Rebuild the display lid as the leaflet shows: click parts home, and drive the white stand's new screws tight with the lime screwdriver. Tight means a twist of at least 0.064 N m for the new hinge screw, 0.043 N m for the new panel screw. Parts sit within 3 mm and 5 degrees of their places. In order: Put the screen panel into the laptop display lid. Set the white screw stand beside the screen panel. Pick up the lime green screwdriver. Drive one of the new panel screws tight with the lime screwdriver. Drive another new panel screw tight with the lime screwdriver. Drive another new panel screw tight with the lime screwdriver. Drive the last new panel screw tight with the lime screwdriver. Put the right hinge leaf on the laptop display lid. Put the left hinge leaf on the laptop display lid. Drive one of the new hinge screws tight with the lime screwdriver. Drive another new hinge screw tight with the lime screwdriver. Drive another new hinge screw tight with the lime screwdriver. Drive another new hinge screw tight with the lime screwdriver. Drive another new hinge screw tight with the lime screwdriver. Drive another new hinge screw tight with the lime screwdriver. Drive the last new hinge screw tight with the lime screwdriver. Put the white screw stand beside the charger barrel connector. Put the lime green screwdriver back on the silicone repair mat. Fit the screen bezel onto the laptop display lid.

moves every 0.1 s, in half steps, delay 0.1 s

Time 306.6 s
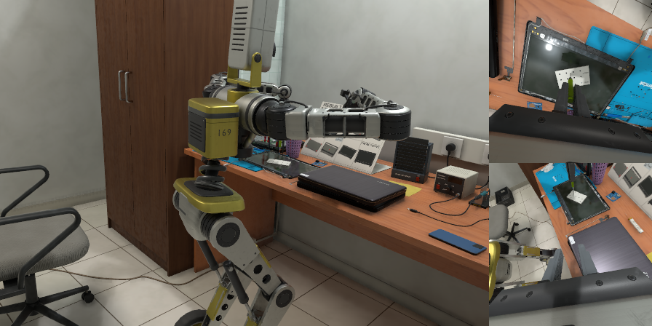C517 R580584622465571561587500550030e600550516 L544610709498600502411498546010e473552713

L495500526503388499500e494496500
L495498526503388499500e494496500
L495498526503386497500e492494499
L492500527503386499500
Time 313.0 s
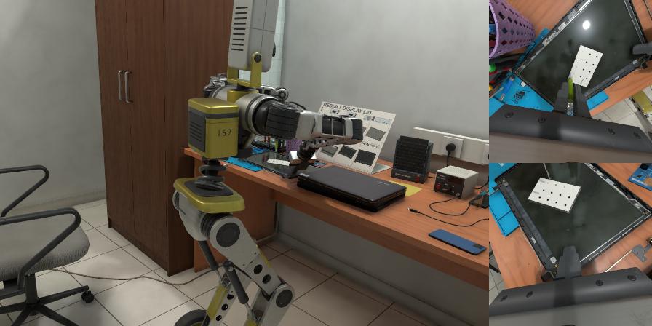C517 R559640683480577561595501530000e590571586 L542615725498600501482501402010e472554714

L502516507e506494500
L501512503e500502500
hold
hold
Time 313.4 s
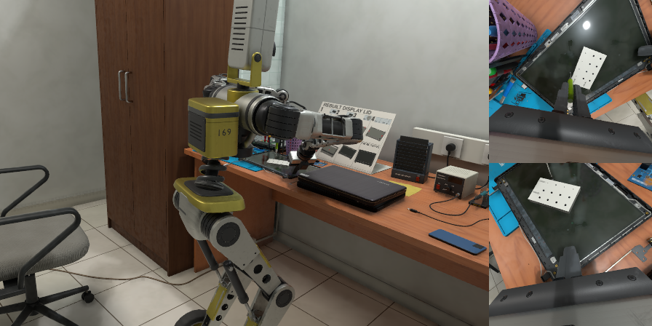C517 R559640683480577561595501530000e590571586 L542617726498600502482501402010e473553714

hold
hold
L495502513501498496500
L490502528502494490500
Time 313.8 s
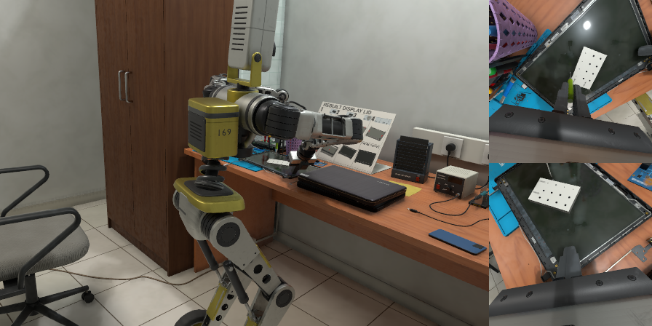C517 R559640683480577561595501530000e590571586 L542617726499600502482502402010e472554714

L483502541502490484500
L483502547503488480500
L485498552502482484500
L489498553500478487500
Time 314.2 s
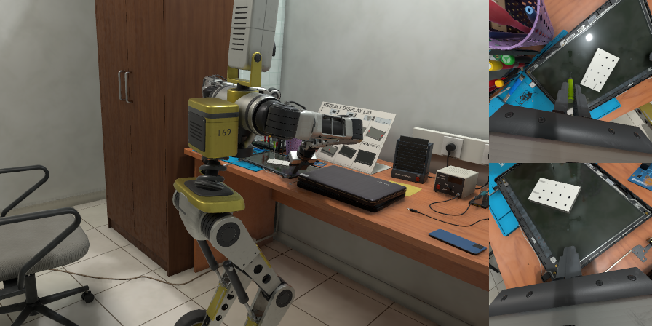C517 R559640683480577561595501530000e590571586 L539618736511599504493505400010e464555713

L493500555498474493500
L495500556497470497500
L497500554496468499500
L498500552496470499500
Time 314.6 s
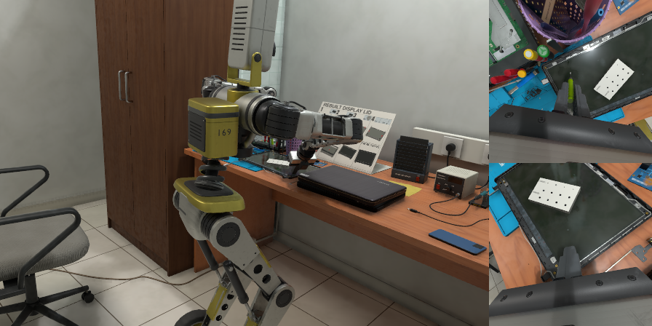C517 R559640683480577561595501530000e590571586 L538617748514599505514502401010e466556713

L496500545496474499500
L497500537498478499500
L499502521
L500502506500496500500
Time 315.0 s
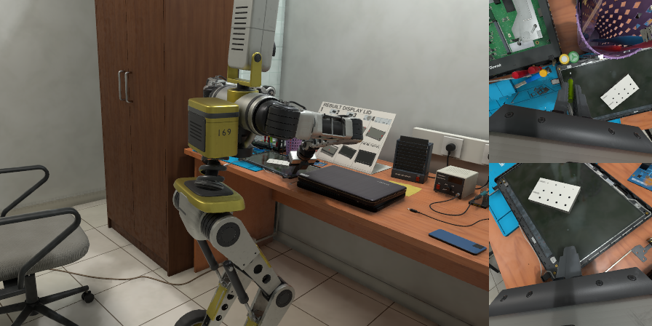C517 R559640683480577561595501530000e590571586 L537617756514599505529500404010e469556713

hold
hold
hold
hold
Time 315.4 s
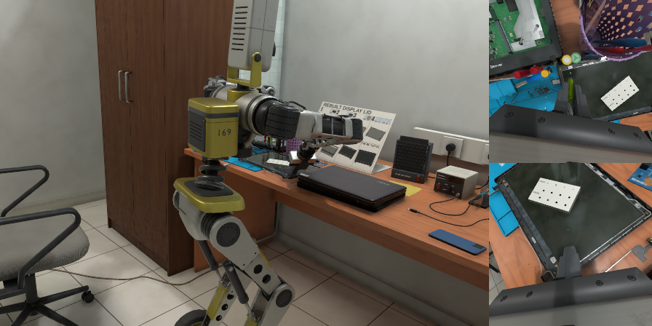C517 R559640683480577561595501530000e590571586 L537617756515599505530500405010e469556713

L506500506
L513500511
L515500512
L511500510
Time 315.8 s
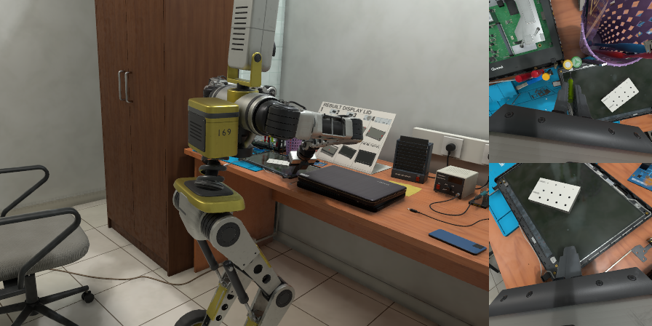C517 R559640683480577561595501530000e590571586 L539617757514599505530500405010e472556714

L508500507
L507500505
L503500503
L499500502
